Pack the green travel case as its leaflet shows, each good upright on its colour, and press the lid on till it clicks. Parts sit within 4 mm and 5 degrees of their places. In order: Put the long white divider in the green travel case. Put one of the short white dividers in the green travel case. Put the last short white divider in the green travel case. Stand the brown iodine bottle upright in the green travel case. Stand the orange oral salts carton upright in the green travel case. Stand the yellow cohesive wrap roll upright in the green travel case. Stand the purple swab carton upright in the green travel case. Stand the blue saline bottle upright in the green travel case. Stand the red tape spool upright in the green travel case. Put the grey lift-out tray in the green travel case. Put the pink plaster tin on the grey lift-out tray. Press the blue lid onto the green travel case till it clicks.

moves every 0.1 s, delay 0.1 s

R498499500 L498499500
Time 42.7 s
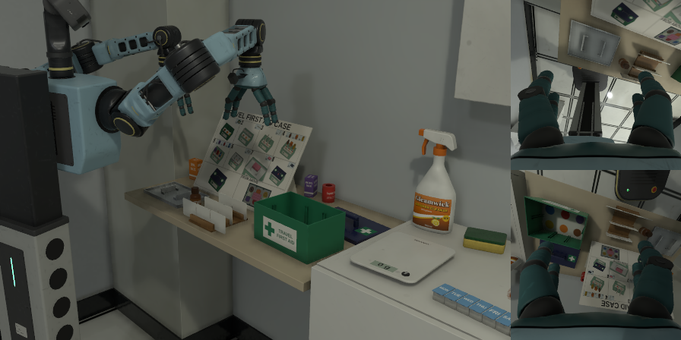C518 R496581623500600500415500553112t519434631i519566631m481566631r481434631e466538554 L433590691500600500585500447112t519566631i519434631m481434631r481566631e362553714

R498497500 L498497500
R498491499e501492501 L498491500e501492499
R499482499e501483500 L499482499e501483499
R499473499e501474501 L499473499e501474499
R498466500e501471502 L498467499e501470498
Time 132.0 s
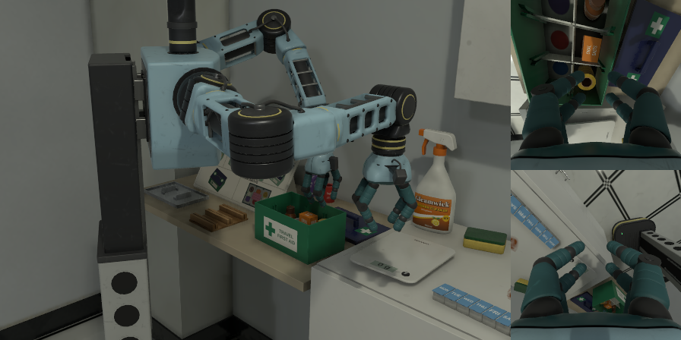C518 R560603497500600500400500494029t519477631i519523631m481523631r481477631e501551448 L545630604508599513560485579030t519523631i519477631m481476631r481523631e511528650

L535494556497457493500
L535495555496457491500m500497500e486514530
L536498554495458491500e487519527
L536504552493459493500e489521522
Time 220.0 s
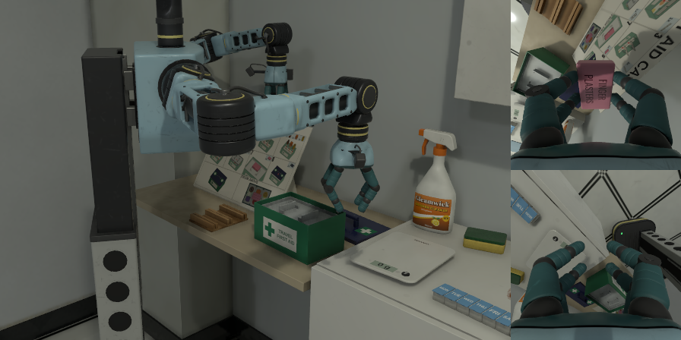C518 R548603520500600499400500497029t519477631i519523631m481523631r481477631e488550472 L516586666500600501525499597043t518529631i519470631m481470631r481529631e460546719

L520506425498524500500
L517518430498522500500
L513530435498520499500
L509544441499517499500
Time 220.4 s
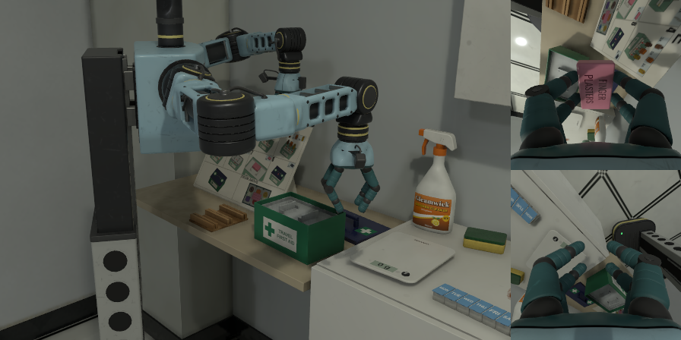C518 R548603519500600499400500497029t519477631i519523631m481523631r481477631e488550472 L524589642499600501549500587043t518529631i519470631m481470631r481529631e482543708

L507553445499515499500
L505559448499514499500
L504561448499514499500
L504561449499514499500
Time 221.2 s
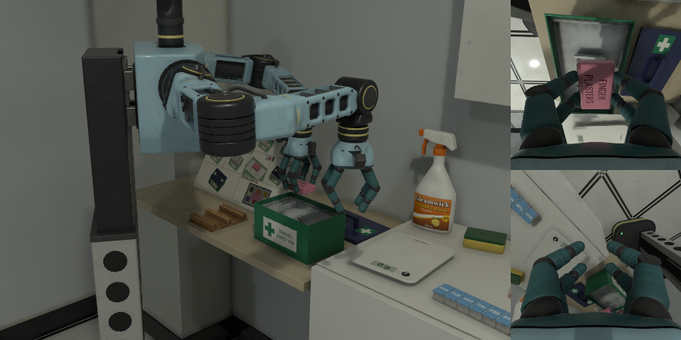C518 R548603519500600499400500497029t519477631i519523631m481523631r481477631e488550472 L529625608499600501574500567043t518529631i519470631m481470631r481529631e504559680

L499511491
hold
hold
hold
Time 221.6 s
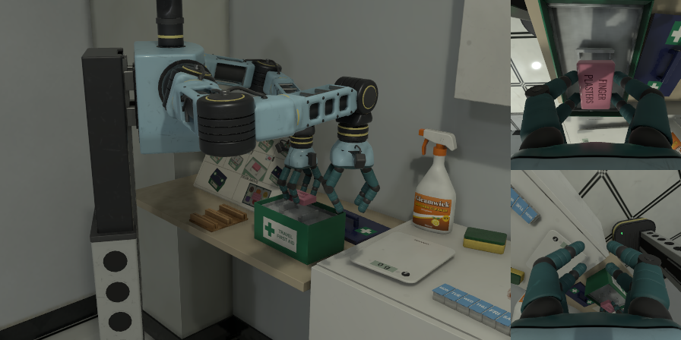C518 R548603519500600500400500497029t519477631i519523631m481523631r481477631e488550472 L529629604500600500576500565043t518529631i519470631m481470631r481529631e506562676

hold
hold
hold
L498500502
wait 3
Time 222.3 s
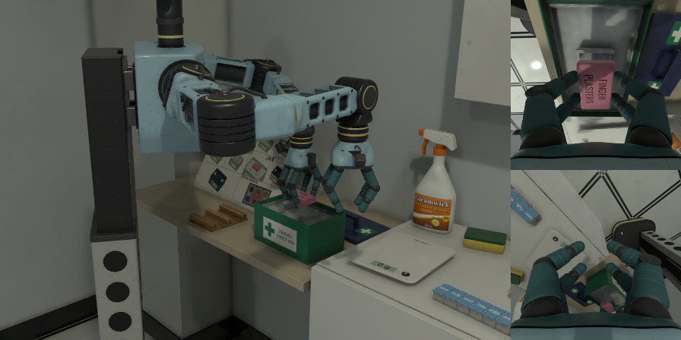C518 R548603519500600500400500497029t519477631i519523631m481523631r481477631e488550472 L529630604500600500576500565043t518529631i519470631m481470631r481529631e506562676

hold
L498501501500501500500
L497503501
L497506501
L497508501500501500500
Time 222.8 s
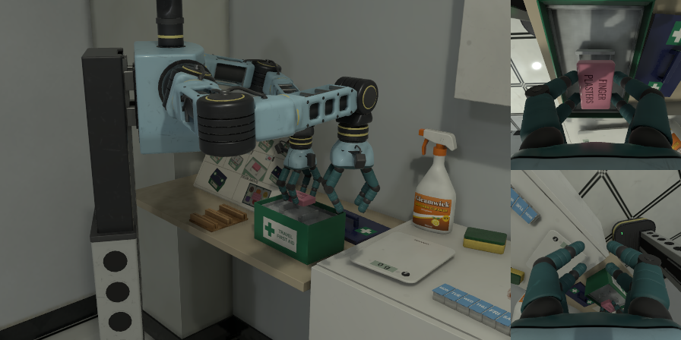C518 R548603519500600500400500497029t519477631i519523631m481523631r481477631e488550472 L529630604500600500577500564043t518529631i519470631m481470631r481529631e505563676

L498510501
L498512501
L499514501
L499515501
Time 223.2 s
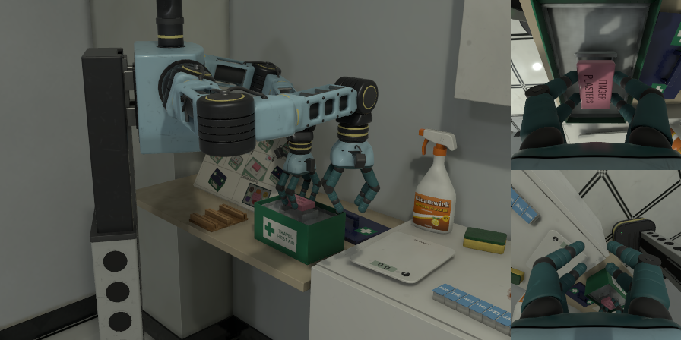C518 R548603519500600500400500497029t519477631i519523631m481523631r481477631e488550472 L529634604500600500577500563043t518529631i519470631m481470631r481529631e505564676

L499515500
L498514500
L498509501
L499504501
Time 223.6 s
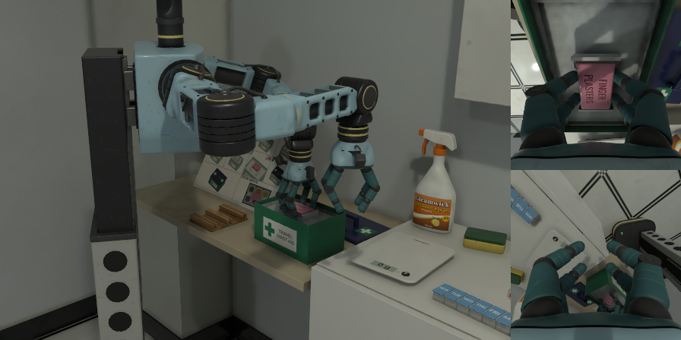C518 R548603519500600500400500497029t519477631i519523631m481523631r481477631e488550472 L529639604500600500577500563043t518529631i519470631m481470631r481529631e505567675

hold
L499500501
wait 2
Lt500495499i500508498m500508498r500492498
Lt501500500i500499500m500499500r500499500
Lt500502500i500498500m500498500r500502500
Lt500504500i500496500m500496500r500504500
Lt500504500r500504500
Lt500503500m500497500
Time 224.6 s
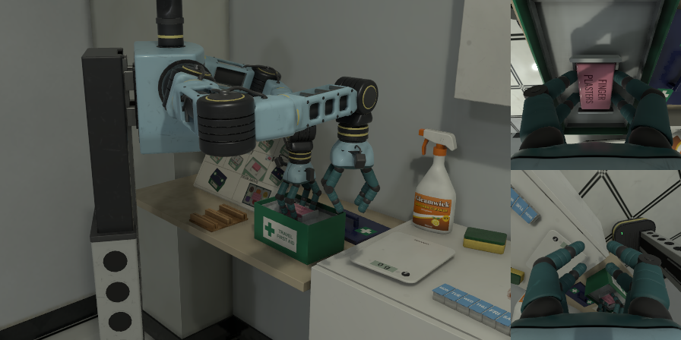C518 R548603519500600500400500497029t519477631i519523631m481523631r481477631e488550472 L529640604500600500577500563048t519531631i519468631m481468631r481531631e505567675

hold
Lt500501500
L499493501r500501500
L499482501500501500500
L506473508
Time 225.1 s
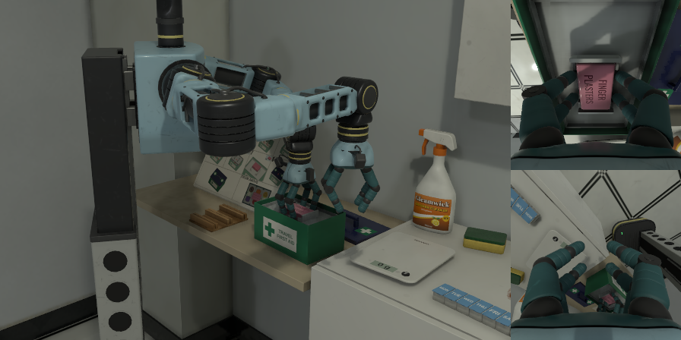C518 R548603519500600500400500497029t519477631i519523631m481523631r481477631e488550472 L529640604500600500577500563052t519534631i519466631m481465631r481534631e505567675

L517471518500500500500
L531477529499499500500e497484516
L545487538500498500500
L553497541500500500500
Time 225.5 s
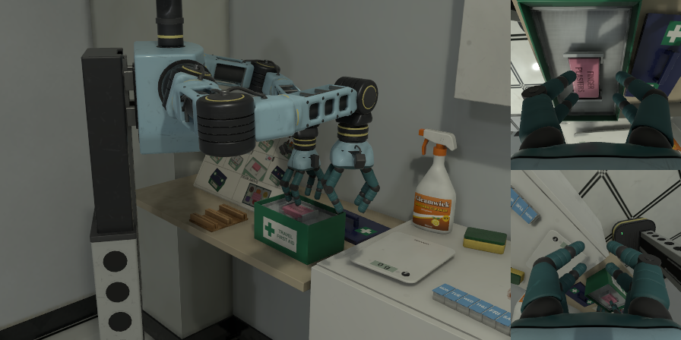C518 R547603519500600500400500497029t519477631i519523631m481523631r481477631e488550472 L533631609500600500578500563053t519534631i519466631m481465631r481535631e504562679

L557507542500503500500
L555516540500504500500t500488500i500512500m500512500r500488500
L552525539500504499500
L544526535t500492500i500508500m500508500r500492500
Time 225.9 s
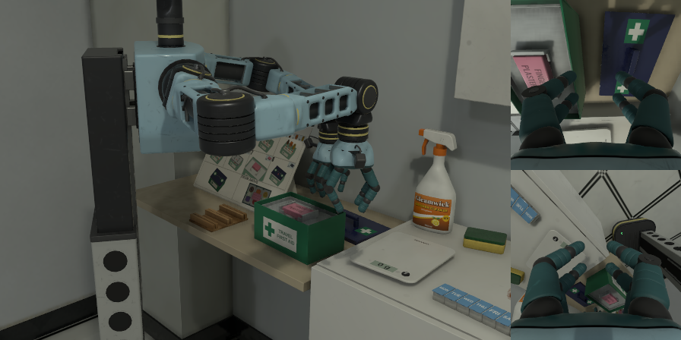C518 R548603519500600500400500497029t519477631i519523631m481523631r481477631e488550472 L552632623499600500579501562049t519533631i519467631m481467631r481533631e504562680

L535523530t500497500i500506499m500506499r500494499
L523515521t500498500i500503500m500503500r500497500
L512508512t500496500i500506499m500506499r500494499
Lt499500500i500499500m500500501r500500501
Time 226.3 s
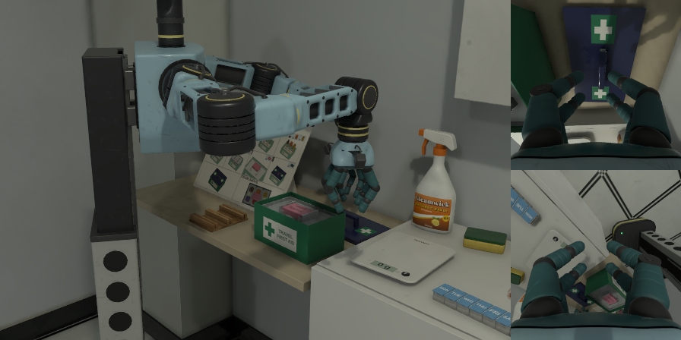C518 R548603519500600499400500497029t519477631i519523631m481523631r481477631e488550472 L565640633499600499580501560030t519524631i519477631m481477631r481523631e505565676

Lt500496499i500506499m500506499r500494499
Lt500501500i500499500m500499500r500501500
Lr500501500
L499501501i500498501
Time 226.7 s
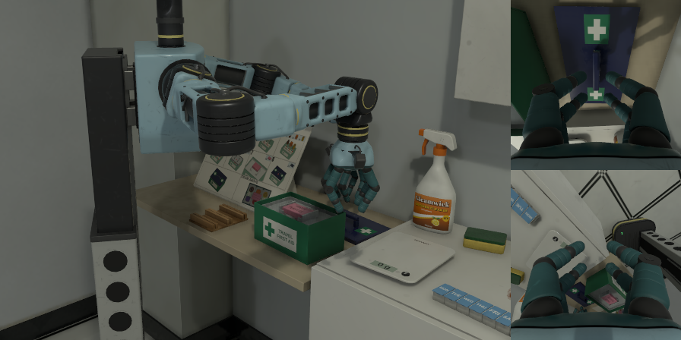C518 R548603519500600500400500497029t519477631i519523631m481523631r481477631e488550472 L566641634500600500580500560024t519521630i519480630m481480631r481520631e505566676

L499509501
L499518500
L499526500
L499530500
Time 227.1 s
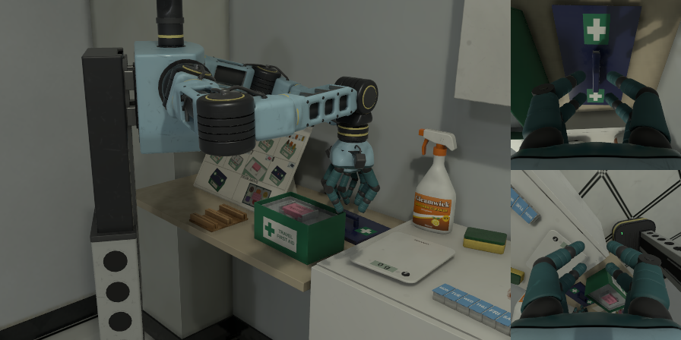C518 R548603519500600500400500497029t519477631i519523631m481523631r481477631e488550472 L567643634500600500580500560028t519522631i519478631m481478631r481522631e505567675

L499530500500501499500
L499526501
L499517501
hold
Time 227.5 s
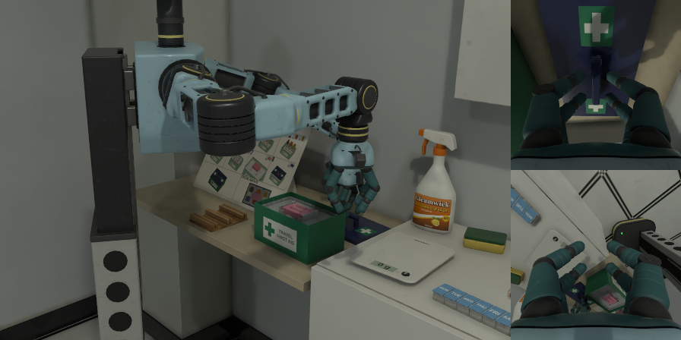C518 R548603519500600500400500497029t519477631i519523631m481523631r481477631e488550472 L567653634500600500580500560028t519522631i519478631m481478631r481522631e505572671

hold
Lt500496500i500505500m500504500r500495500
hold
Lt500496500i500505500
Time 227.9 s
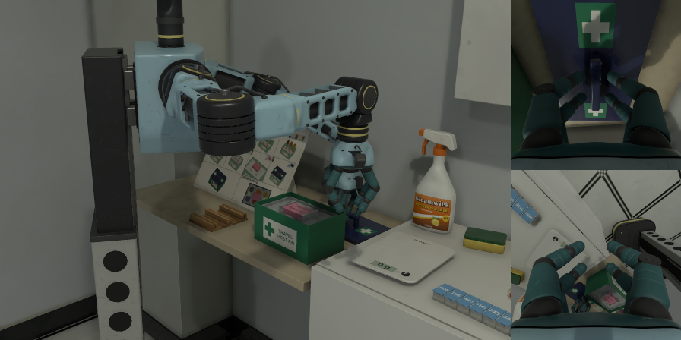C518 R548603519500600500400500497029t519477631i519523631m481523631r481477631e488550472 L567655634500600500580500559027t519522631i519479631m481478631r481521631e504573670

Lt500496500i500505500m500504500r500495500
Lt500496500i500505500m500504500r500495500
Lt500496500i500505500m500504500
Lt500496500i500505500m500504500r500495500
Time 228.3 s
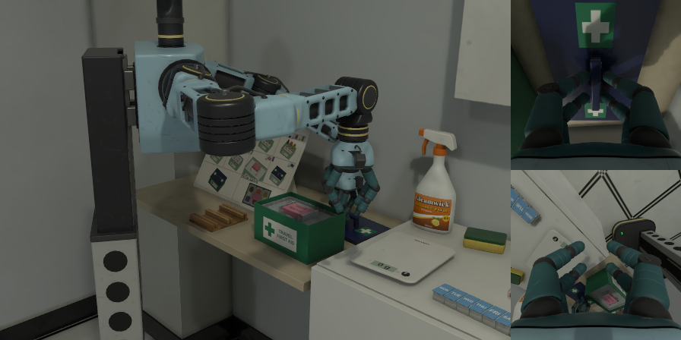C518 R548603519500600500400500497029t519477631i519523631m481523631r481477631e488550472 L567655634500600500580500559015t519516631i519485631m481483631r481515631e504573670

Lt500496500i500500499m500504500r500500501
Lt500500501i500500499m500504500r500501500
Lt500495498i500511496m500507497r500490496
Lt500483491i500529485m500524487r500472485
Lt500473484i500541472m500537474r500460472
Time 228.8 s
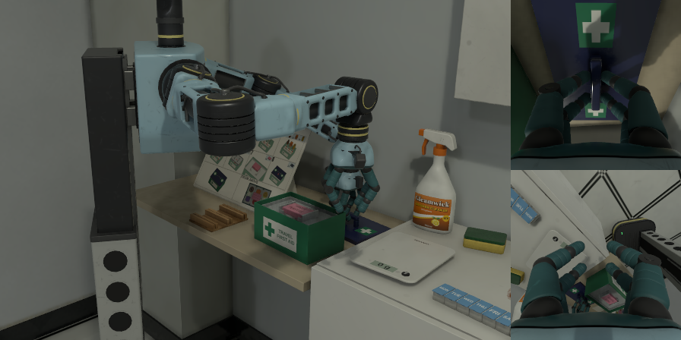C518 R548603519500600500400500497029t519477631i519523631m481523631r481477631e488550472 L567655634500600500580500559011t519514631i519486631m481487631r481514631e504573670

Lt500471481i500543467m500540469r500458467
Lt500472482i500542467m500540469r500459468
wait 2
L499486499
L499472496
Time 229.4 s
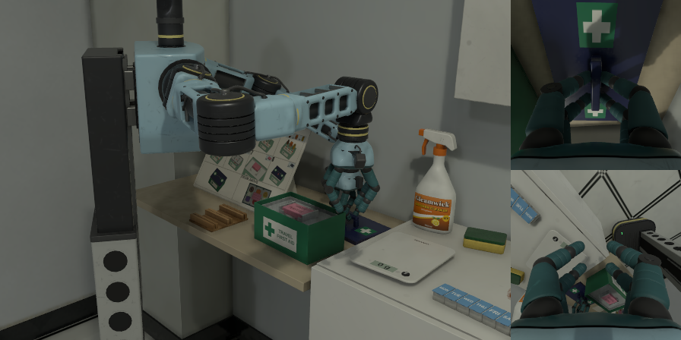C518 R548603519500600500400500497029t519477631i519523631m481523631r481477631e488550472 L567655634500600500580500559007t519511630i519488631m481488630r481511631e504573670

L500452491
L499439485
L498432479500499500500
L495435474500498501500
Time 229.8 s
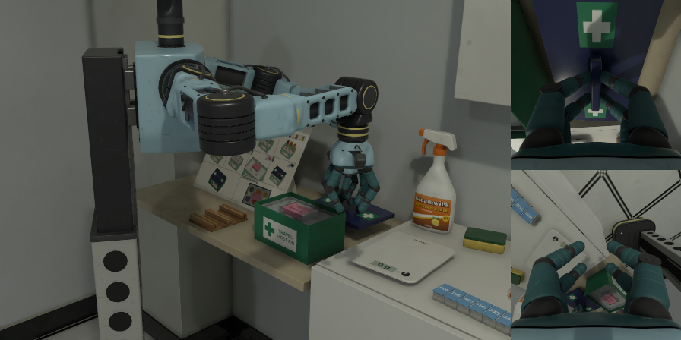C518 R548603519500600500400500497029t519477631i519523631m481523631r481477631e488550472 L567640631501600500580499560007t519511630i519488631m481488630r481511630e505567673

L487449462500497501500
L479467454500496501500
L477485453500496501500
L481497461
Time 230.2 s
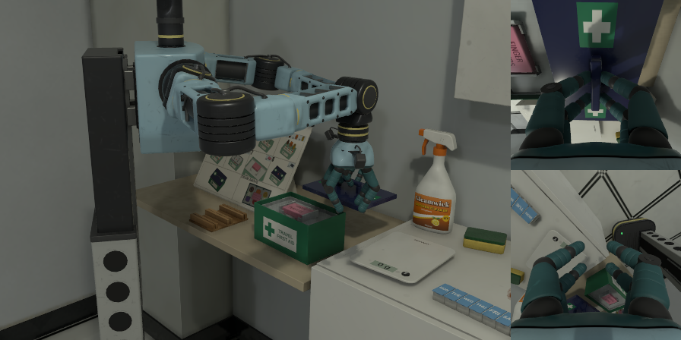C518 R548603519500600500400500497029t519477631i519523631m481523631r481477631e488550472 L563624618501600500578499562007t519511630i519488631m481488630r481511630e508559671

L488502476
hold
hold
hold
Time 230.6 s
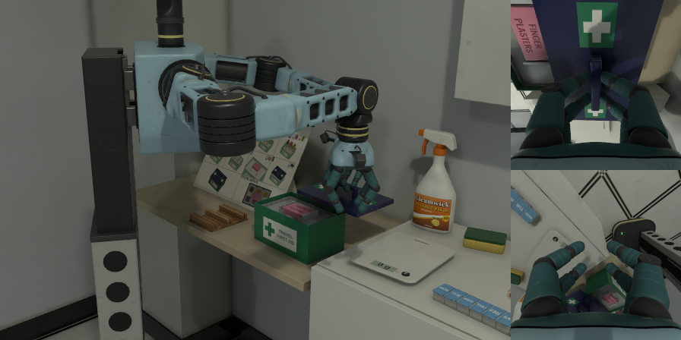C518 R548603519500600500400500497029t519477631i519523631m481523631r481477631e488550472 L560624609500600500577500564007t519511630i519488631m481488630r481511630e509559666

hold
hold
L488500499500499500500
L476500497
L464501495
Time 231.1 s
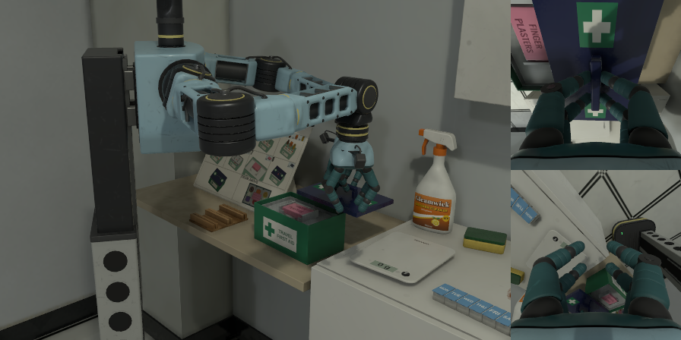C518 R548603519500600500400500497029t519477631i519523631m481523631r481477631e488550472 L559624609500600500577500564007t519511630i519488631m481488630r481511630e509559667

L458500495
L456500494499500501500
L455501494
L455501493499499501500e497498511
